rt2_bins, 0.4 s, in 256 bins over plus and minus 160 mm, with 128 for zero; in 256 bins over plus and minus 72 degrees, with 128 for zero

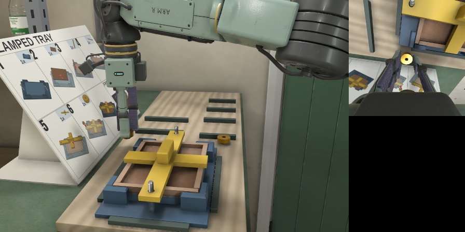R 815 -199 78, 1 0 -100, 21 98 0, 27. Base. Camera 839 457 326, -18 -93 -33, -98 20 -2

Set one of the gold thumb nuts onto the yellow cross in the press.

0 99 136 145 127 128 197 254 128 128 128
